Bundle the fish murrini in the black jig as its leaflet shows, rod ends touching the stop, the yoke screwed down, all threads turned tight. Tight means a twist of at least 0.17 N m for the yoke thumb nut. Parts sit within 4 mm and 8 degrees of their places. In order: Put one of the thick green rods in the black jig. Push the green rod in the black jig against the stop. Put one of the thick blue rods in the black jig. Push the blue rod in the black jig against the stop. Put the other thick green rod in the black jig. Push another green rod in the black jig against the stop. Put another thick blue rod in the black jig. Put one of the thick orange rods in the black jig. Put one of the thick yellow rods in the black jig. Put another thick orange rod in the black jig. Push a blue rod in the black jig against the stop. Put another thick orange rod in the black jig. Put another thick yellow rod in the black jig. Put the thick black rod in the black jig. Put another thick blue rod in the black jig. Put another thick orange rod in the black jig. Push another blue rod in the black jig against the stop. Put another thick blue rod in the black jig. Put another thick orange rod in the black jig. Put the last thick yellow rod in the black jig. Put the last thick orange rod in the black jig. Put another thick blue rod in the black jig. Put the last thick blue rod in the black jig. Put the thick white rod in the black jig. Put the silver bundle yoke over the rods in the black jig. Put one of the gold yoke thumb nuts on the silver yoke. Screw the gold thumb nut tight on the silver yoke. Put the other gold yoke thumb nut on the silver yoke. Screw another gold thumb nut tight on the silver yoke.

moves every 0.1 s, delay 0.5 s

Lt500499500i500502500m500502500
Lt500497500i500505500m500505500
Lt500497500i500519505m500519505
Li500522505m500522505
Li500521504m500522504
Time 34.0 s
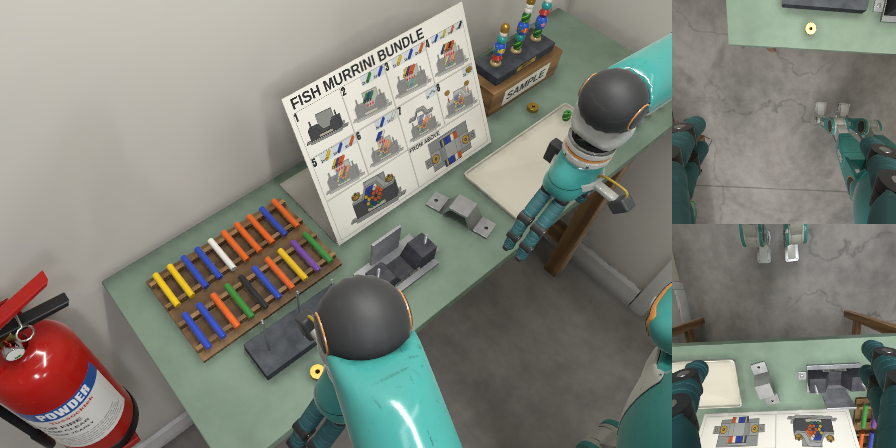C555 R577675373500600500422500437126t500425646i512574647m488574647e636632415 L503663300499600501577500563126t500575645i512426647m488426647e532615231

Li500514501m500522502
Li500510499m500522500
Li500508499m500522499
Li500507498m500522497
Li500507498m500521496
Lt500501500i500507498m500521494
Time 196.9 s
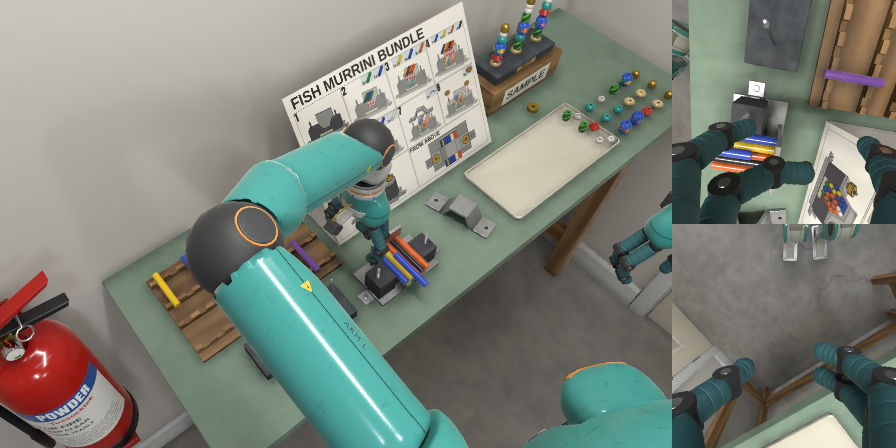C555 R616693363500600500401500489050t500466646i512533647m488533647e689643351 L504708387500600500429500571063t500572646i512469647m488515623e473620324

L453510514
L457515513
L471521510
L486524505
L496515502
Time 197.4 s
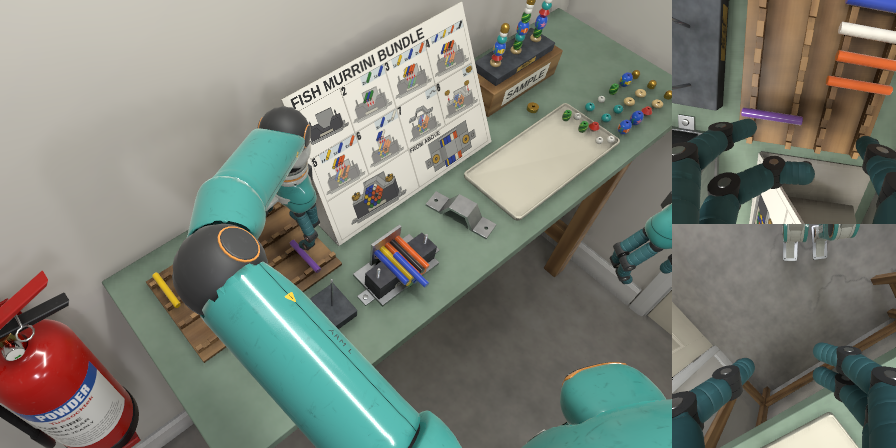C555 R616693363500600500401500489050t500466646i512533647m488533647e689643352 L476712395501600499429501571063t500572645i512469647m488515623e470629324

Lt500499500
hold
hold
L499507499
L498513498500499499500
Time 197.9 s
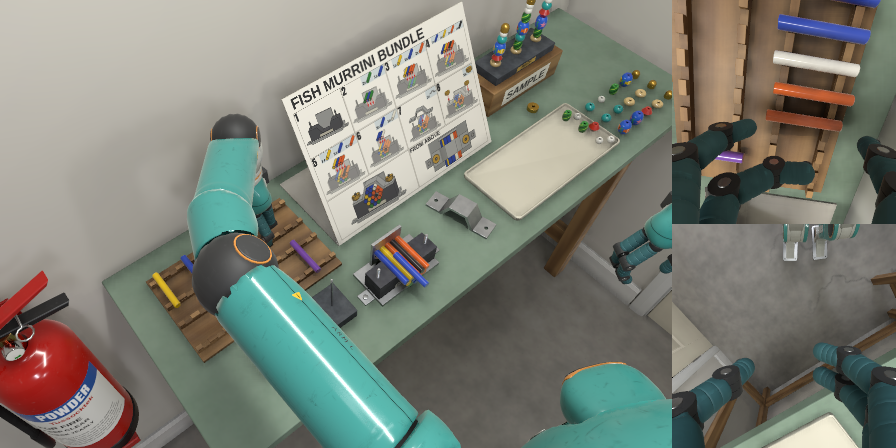C555 R616693363500600500401500489050t500466646i512533647m488533647e689643352 L463722399501600499429501571064t500573645i512469647m488515623e472640329

L499515499
L500513500500500500500
L500508500t500501500
hold
hold
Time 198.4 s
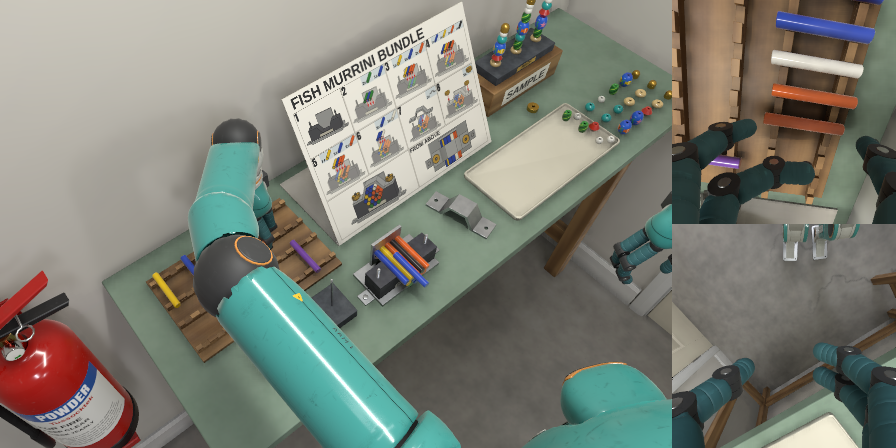C555 R616693363500600500401500489050t500466646i512533647m488533647e689643352 L462725399501600499429501570063t500572645i512469647m488515623e471641329

hold
Lt500496500i500507500
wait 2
Lt500496500
Lt500495500i500502500
Lt500493500i500503500
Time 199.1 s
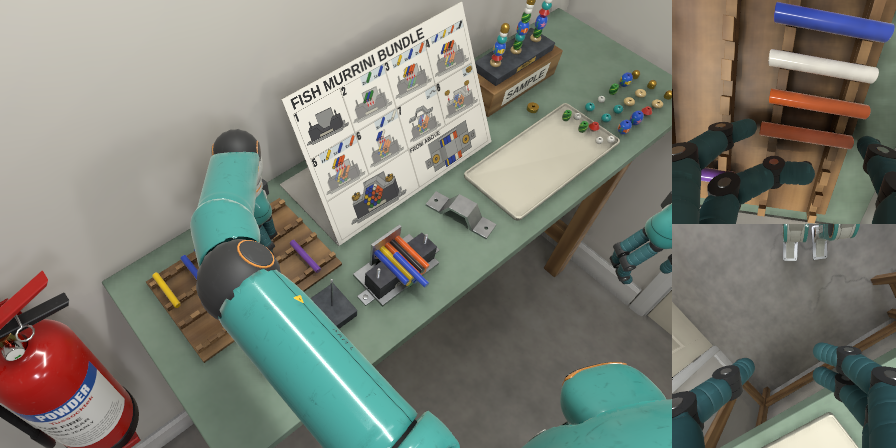C555 R616693363500600500401500489050t500466646i512533647m488533647e689643352 L462728399501600499429501570063t500573645i512469647m488515623e472643329

Lt500492500i500505499
Lt500493501i500507499
Lt500495502i500509498
Lt500495503i500511497
hold
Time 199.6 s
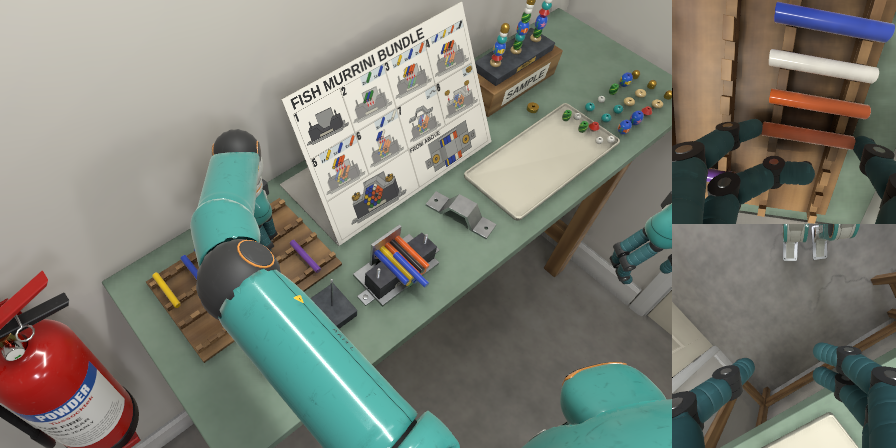C555 R616693363500600500401500489050t500466646i512533647m488533647e689643352 L462728399501600499429501570056t500567645i512474647m488515623e472643329

hold
L500489500
L502478499
L510470497e498476493
L519469494
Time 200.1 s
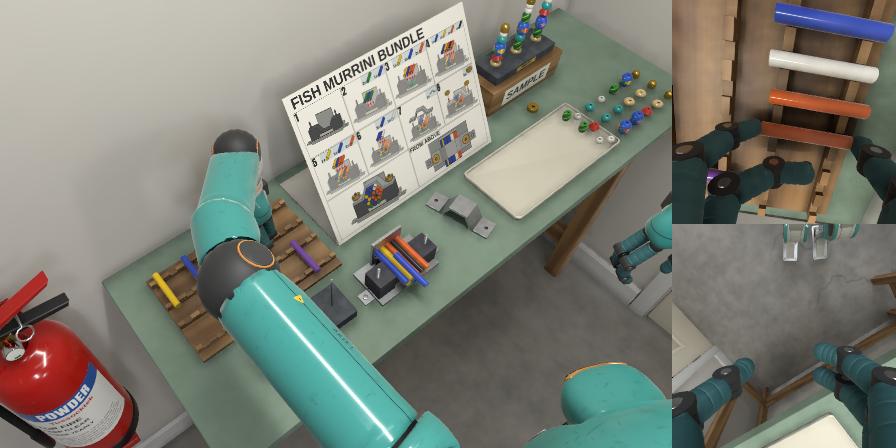C555 R616693363500600500401500489050t500466646i512533647m488533647e689643352 L462728399501600499429501570055t500566645i512474647m488515623e472643329

L532478492
L542490489
L547495487
L548496487500500500500
L548496488
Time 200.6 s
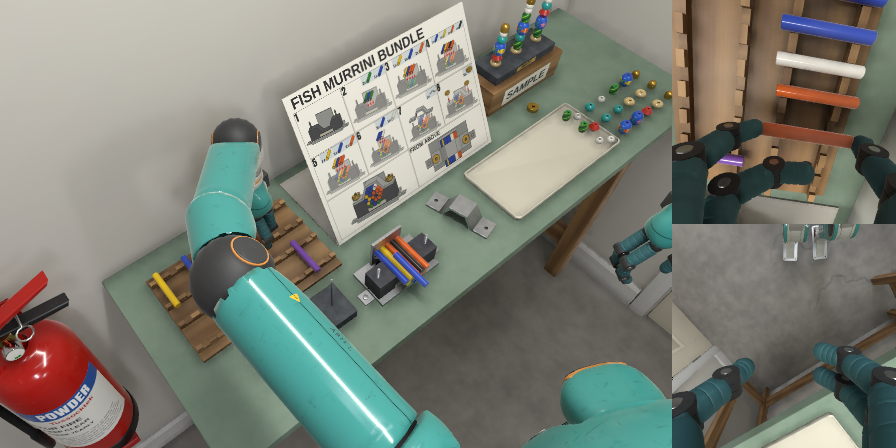C555 R616693363500600500401500489050t500466646i512533647m488533647e689643351 L465718398501600500429501570055t500567646i512475647m488515623e470634326

L547496488500500500500
L548496487e511486505
L547497488500500500500
L547497488500500501500
L548496487
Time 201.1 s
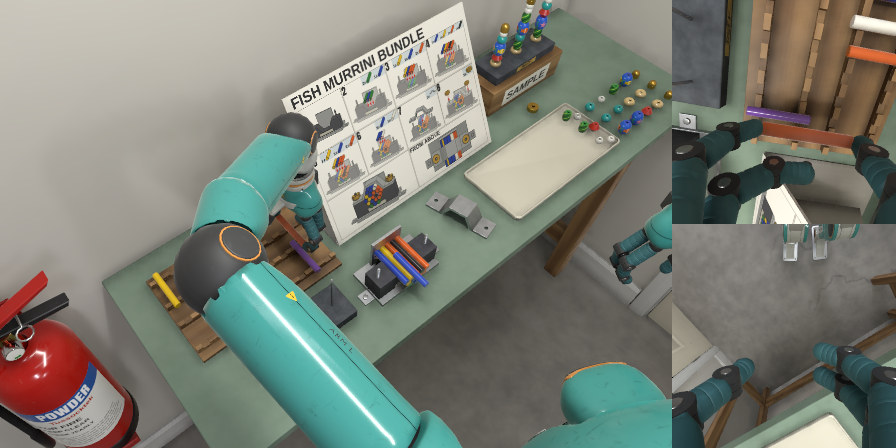C555 R616693363500600500401500489050t500466646i512533647m488533647e689643352 L489713391500600500429500570055t500567646i512475647m488515623e471625324

L548495488
L546496488500500500500
L542497489
L535500491
L521509496
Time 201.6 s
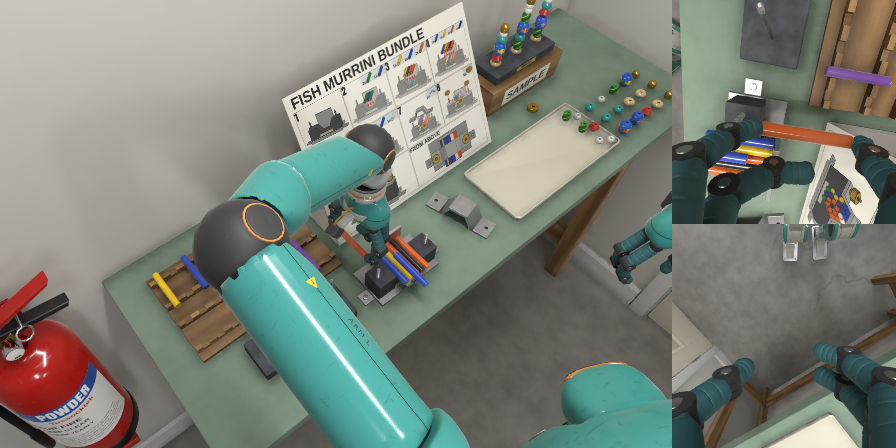C555 R616693363500600500401500489050t500466646i512533647m488533647e689643352 L516711384499600501429499570055t500567646i512475647m488515623e479619328

L509519499
L501522501
L499519502501500500500e504507505
L499512502e503503503
Le501500501
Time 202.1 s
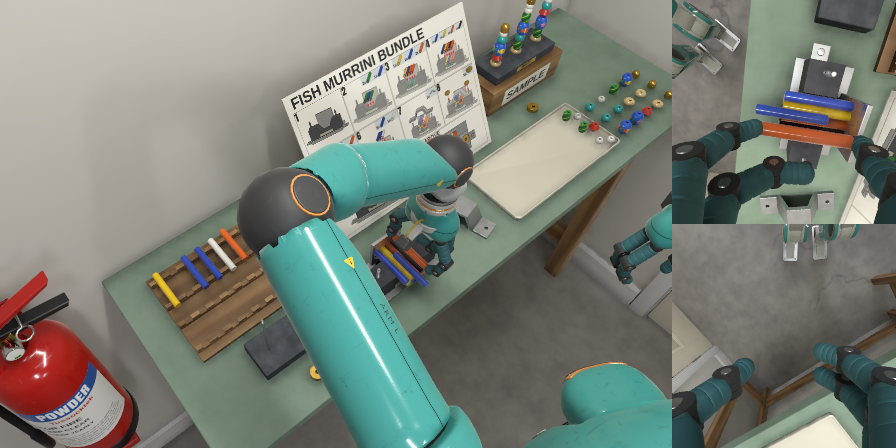C555 R617693363500600500401500489050t500466646i512533647m488533647e689643352 L538710378499600501429498570055t500567646i512475647m488515623e488617334

hold
hold
Lt500499502i500494500
Lt500494503i500492500
Lt500493504i500492500
